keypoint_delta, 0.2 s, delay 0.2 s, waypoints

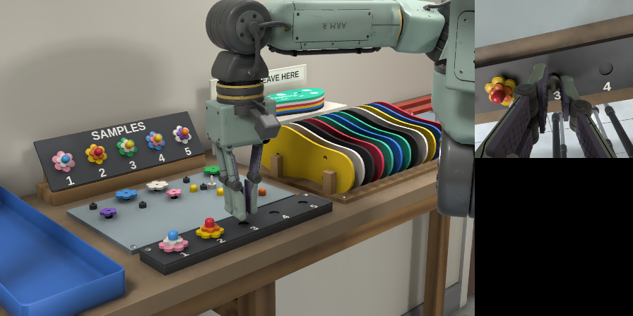R -1 317 824, 0 100 0, 88 0 47, 12. Base. Camera 357, -1 29 96, 100 3 0

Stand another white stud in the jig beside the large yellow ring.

R501514498504500504496499499 B500500500
